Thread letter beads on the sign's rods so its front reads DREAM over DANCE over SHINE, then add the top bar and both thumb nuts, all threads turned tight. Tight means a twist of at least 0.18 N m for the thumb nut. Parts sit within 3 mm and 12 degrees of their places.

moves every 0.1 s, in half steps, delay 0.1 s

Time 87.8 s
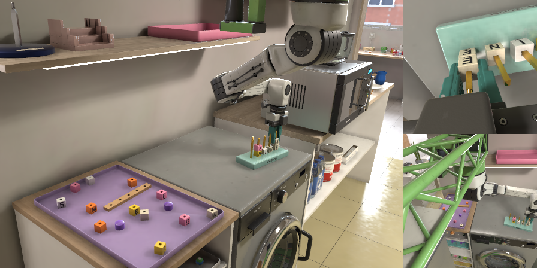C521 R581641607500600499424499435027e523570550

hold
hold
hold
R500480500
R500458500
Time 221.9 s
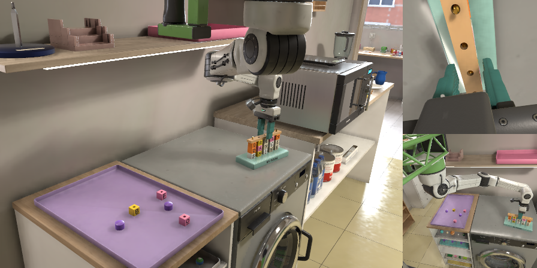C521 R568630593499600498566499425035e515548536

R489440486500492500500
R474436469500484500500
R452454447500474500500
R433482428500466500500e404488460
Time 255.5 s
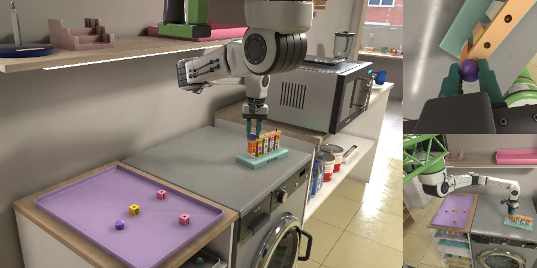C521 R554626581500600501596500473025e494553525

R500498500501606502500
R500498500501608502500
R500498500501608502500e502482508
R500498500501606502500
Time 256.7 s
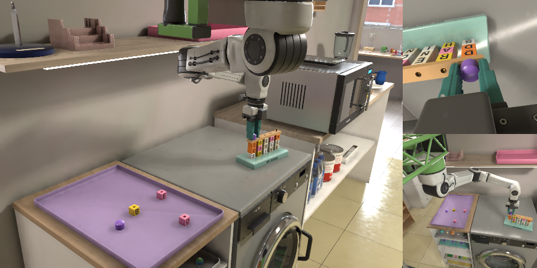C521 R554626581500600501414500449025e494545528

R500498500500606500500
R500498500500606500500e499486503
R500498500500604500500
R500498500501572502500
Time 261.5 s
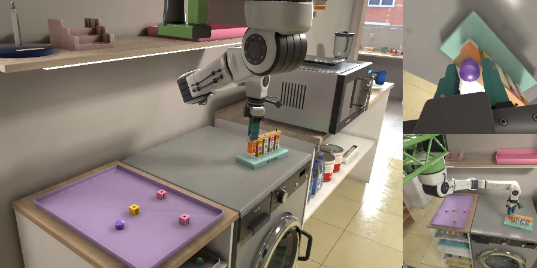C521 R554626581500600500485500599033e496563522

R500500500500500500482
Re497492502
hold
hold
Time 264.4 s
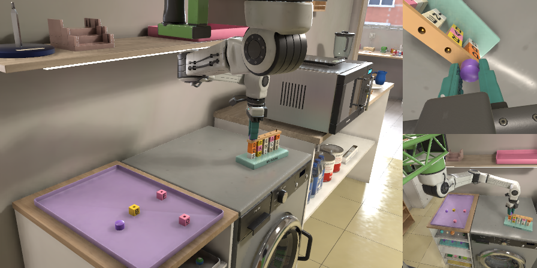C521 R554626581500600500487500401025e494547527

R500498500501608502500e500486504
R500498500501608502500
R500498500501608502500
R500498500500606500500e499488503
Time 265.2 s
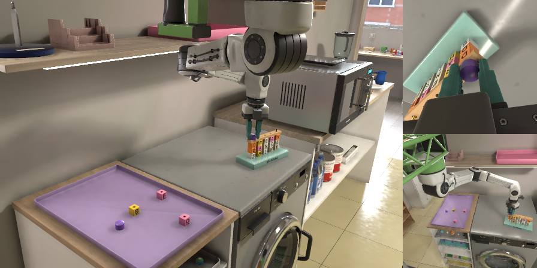C521 R554627581500600500400500509026e494543529

hold
R500498500500504500500
R500498500500504500510
hold
hold
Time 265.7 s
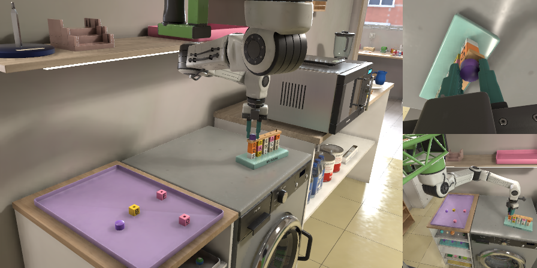C521 R554627581500600500402500518025e494543529

hold
hold
R500488500
R500472500
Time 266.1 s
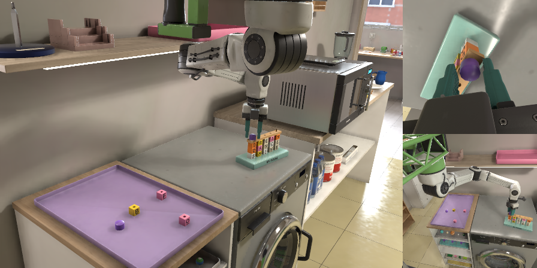C521 R554626581500600500402500519035e494543529

R487458487500492500500
R470454466500482500500
R450468448500472500500e435476462
R440490436500464500500e428486450
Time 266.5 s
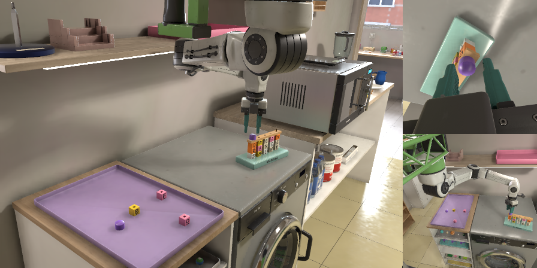C521 R550618576500600501401500510035e486538524

R433506428500460500500e428496443
R431512425498460501500e429502436
R430514423498462501500e433506431
R431514425500462500500e434502425
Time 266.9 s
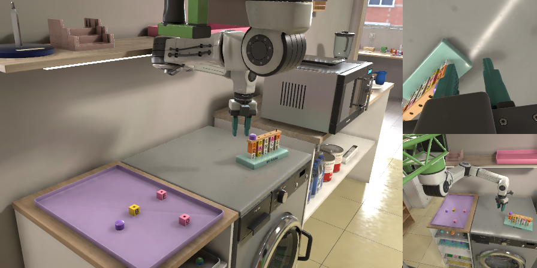C521 R535619561500600501402500482035e471538511

R432514426500462500500e440502424
R432514426497460499500e444504419
R432514426497460499500e448504414
R431516425498462501500e453506410
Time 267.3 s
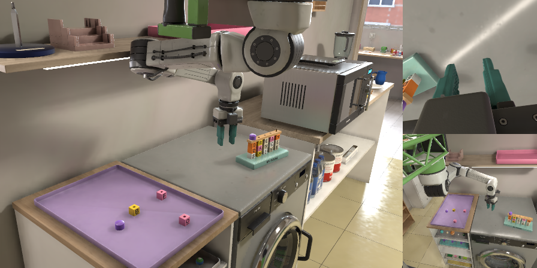C521 R521622546500600501411500454035e458538494

R430516426500462500500e457502405
R431514427500462500500
R431514427498462501500
R432514426498460501500
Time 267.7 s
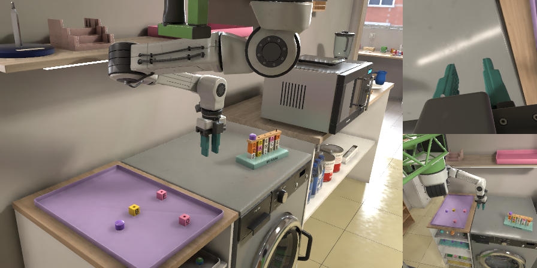C521 R506625530500600501427500432035e450539473

R431514425500460500500
R431514425500462500500
R432514426500462500500
R432514426500460500500e501490397
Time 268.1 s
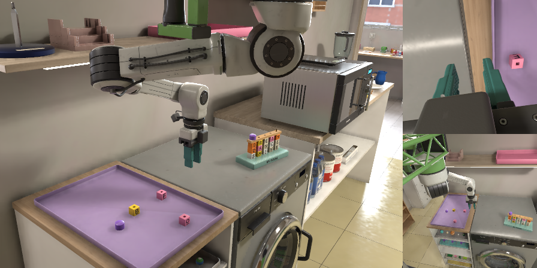C521 R492629514500600501450500414035e447539449

R431514425499460498500
R431514427500462500500
R431516427498462501500
R432516426498462501500e533522392
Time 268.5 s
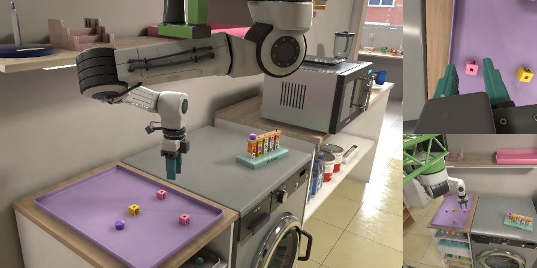C521 R477632499500600501476500403035e449537427

R432514426500460500500
R432514426500460500500
R431514427500462500500
R431516425500462500500
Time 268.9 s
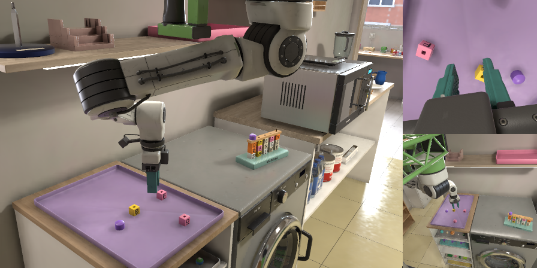C521 R463635483500600500505500400035e457539408

R433514428500462500500
R436514433500464500500
R448512445500470500500
R462508460500478500500
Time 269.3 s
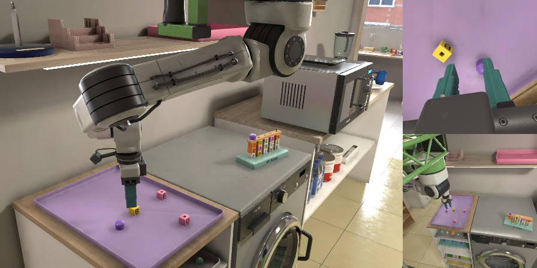C521 R449638468500600500532500405035e464540397

R478504476500488500500
hold
hold
hold
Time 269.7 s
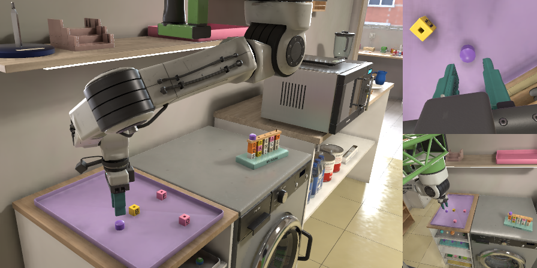C521 R445639464501600500539500408035e466540395

hold
R498514504
R497532507
R499548505
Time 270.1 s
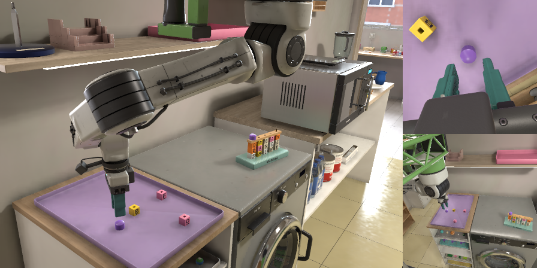C521 R444642465501600500539500408035e465542396

R499554503
R501548502
R500534500e497516511
R500516500e497504507
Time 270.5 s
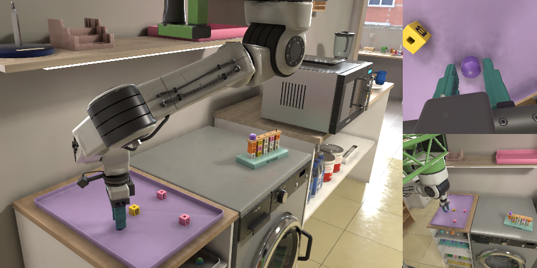C521 R444652465501600500539500408035e465549399

hold
R500500500
R500500500498500501480
hold
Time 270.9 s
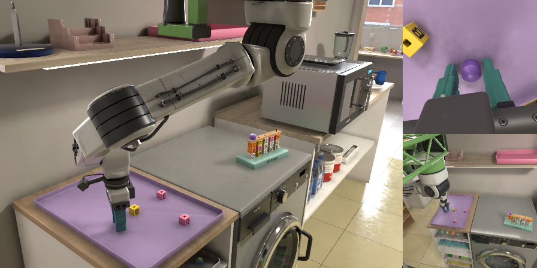C521 R444653465500600500539500408035e465549399

hold
hold
hold
hold
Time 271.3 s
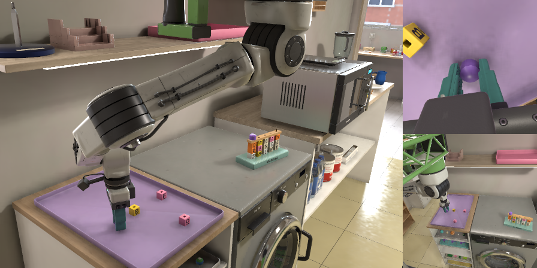C521 R444653465500600500539500408025e465549399

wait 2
R500482500
R503460501
R505436504500496500500
R512426512500488500500
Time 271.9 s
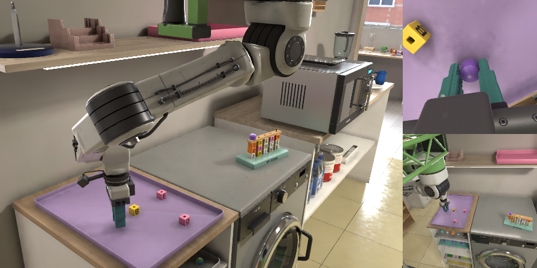C521 R445647465500600500539500408025e465544397

R528440527500476500500
R543464544500466500500
R552480555500462500500
R555488556500460500500e483518534
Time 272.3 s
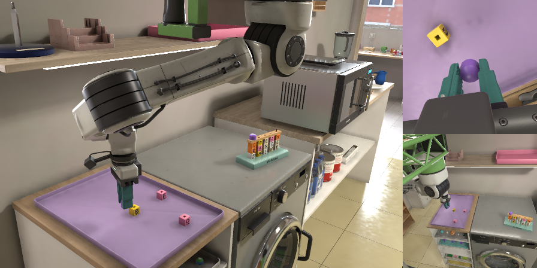C521 R451637472499600500556500417025e463543399

R555490556502460499500
R555490556501460497500
R555490556499460498500
R555488556500462500500
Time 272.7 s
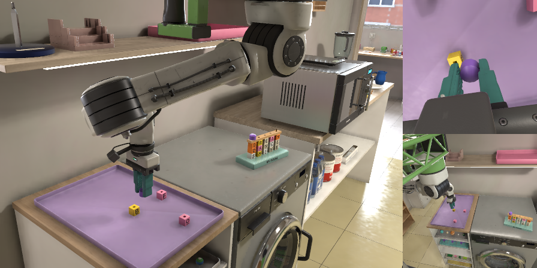C521 R462634484500600500577500437025e460548407

R557490557500462500500
R557490557500460500500
R555490556498460501500
R555488556500460500500
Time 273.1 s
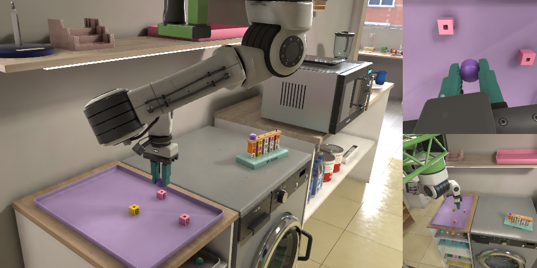C521 R474632496500600500592500461025e458557418

R555488556500460500500
R555490556500460500500
R553490557500460500500
R555490556500460500500e506538571
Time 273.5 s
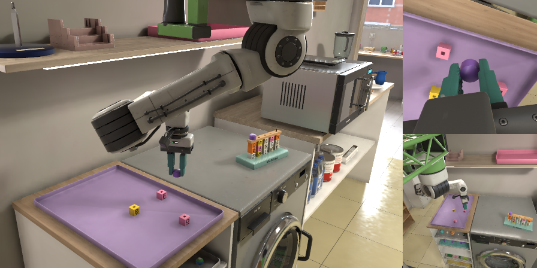C521 R486630508500600500599500489025e458566432

R555490556500462500500e508536572
R555490556500462500500e514538573
R555488556500460500500e518538573
R555488556500460500500e519532575
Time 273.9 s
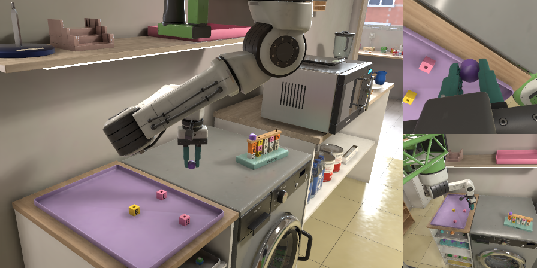C521 R497628519500600500598500518025e461574447

R555490556500460500500e511512580
R555490556501460502500e508500584
R556490555501462502500e505490586
R556490555502462499500e513492583
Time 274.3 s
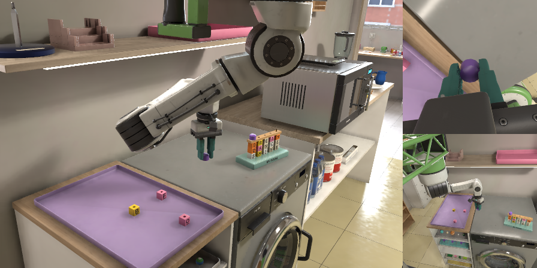C521 R509626531500600500589500546025e463575465

R555490556502460499500e520496579
R553488557502460499500e522490580
R555488556500460500500e528494577
R554488554500460500500e536504572
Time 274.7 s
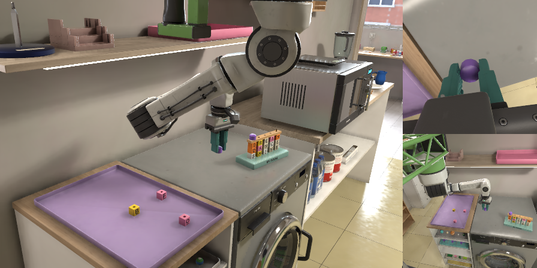C521 R520624543500600500572500569025e468574483

R555490553500460500500e539502568
R555490556502462499500e532484572
R554488559502462499500e535482570
R555490556502460499500e545494564
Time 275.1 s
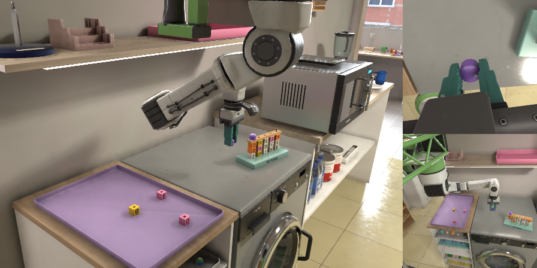C521 R532621555500600500549500587025e476572498

R555490556500460500500e551500558
R555492556501460502500e553500557
R555494556503460501500e554496554
R555494556502462499500
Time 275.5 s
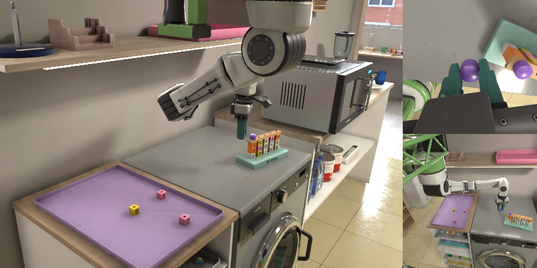C521 R543620567500600499522501598025e487571510

R555494556502462499500
R556498555500462500500
R555498556501460502500
R553498557503460501500e562482544
